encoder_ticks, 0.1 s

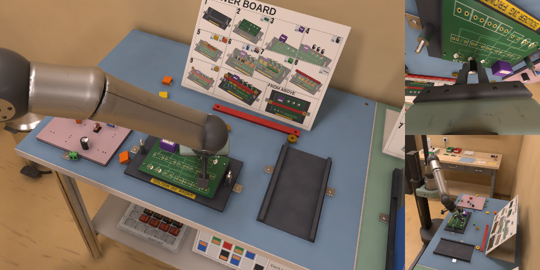R joints 52 47 2 81 36 51 -100, 527 -425 40, 44 21 -87, -45 89 -1, 21. Torso joints 503. Base. Camera -4 -616 760, 61 22 -76, 40 -91 6
2641,2579,2075,2966,2453,2628,911,21,503,0,0,2048

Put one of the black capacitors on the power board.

2645,2579,2078,2971,2459,2623,908,0,503,0,0,2048
